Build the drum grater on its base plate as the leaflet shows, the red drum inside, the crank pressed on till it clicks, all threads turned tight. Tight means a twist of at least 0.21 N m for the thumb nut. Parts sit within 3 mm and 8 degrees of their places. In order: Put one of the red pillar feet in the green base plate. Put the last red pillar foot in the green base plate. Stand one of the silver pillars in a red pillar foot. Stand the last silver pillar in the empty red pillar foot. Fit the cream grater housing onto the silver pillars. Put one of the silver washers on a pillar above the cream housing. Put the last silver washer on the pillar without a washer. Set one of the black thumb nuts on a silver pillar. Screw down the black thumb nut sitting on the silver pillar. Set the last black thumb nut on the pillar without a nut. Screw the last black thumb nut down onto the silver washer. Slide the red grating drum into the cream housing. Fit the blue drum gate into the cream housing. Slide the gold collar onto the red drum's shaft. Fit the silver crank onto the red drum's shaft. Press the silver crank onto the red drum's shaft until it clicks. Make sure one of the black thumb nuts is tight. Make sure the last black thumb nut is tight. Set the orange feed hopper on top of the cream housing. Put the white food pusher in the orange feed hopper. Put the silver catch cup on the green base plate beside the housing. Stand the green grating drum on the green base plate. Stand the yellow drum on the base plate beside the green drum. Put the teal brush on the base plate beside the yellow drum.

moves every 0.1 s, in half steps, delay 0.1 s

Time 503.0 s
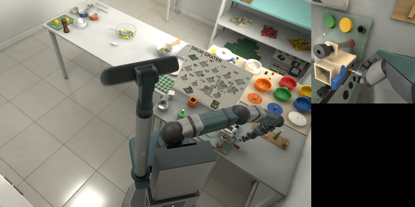C552 R644805428411525462518596521009t513529624i515563625m507545563e610725416

R497502503
hold
R496502501
R496500499
hold
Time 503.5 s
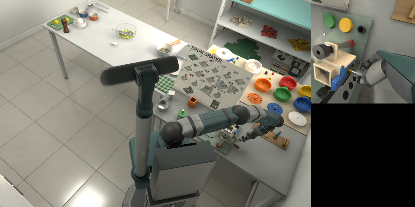C552 R644806428411525462518596521010t513529624i515563625m507545563e610726416

hold
R497498501
hold
R499498502
R499500502
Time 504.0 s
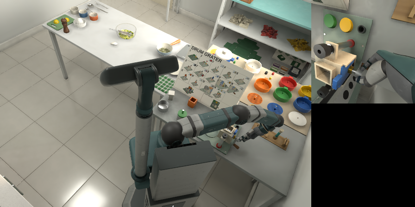C552 R644805428411525462518596521010t515528624i515563625m507545563e610725416

R499502502
hold
hold
hold
R497500501499500502500
R497502503
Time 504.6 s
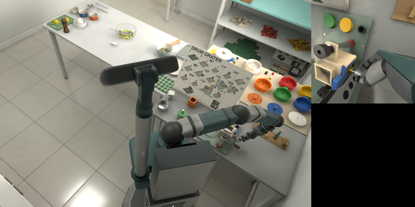C552 R644805428411525462518596521010t516528624i515562625m507545563e610726416

R494502504499500504500
R494500504498500506500
R493500506
R493502506499500502500
R494500504499500502500
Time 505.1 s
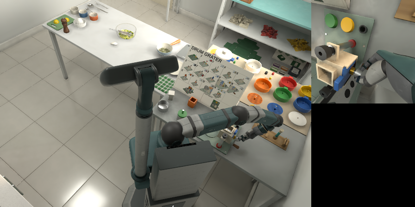C552 R643805429410521461515597519010t516528624i515562625m507545563e610728417

R494500504
R495502502499500502500
R495502502
hold
hold
